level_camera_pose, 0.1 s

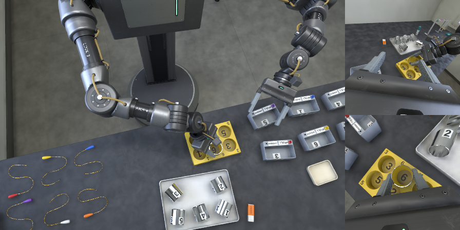R 164 939 182, 54 79 -28, -46 -1 -89, 52. L 314 778 264, -43 40 -81, -88 -2 47, 89. Camera 988, -1 95 33, 100 1 0
R541735295554579472454499411052 L579695316457540419412498547089

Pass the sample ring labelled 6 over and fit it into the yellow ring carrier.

R541735295554579472454499411072
